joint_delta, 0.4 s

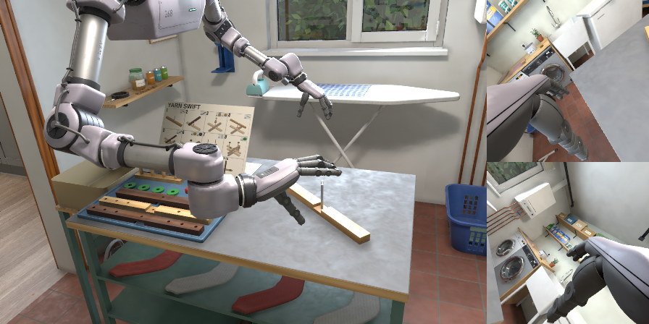R joints -5 34 93 122 -37 -104, 517 -284 296, 69 37 -62, 38 55 74, 96, tips 15 -12 123, 26 105 124, 5 106 125, -16 106 122, -40 102 103. L joints -38 52 106 27 -28 27, 324 493 208, 0 0 -100, -100 0 0, 96, tips 15 12 123, 26 -105 124, 5 -106 125, -16 -106 122, -40 -102 103. Torso joints 730. Base. Camera 684 -972 691, -39 83 -41, 92 39 -7

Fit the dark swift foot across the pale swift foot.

R394685678351274605500t500500500i500500500m500500500r500500500 L501499500497499501500
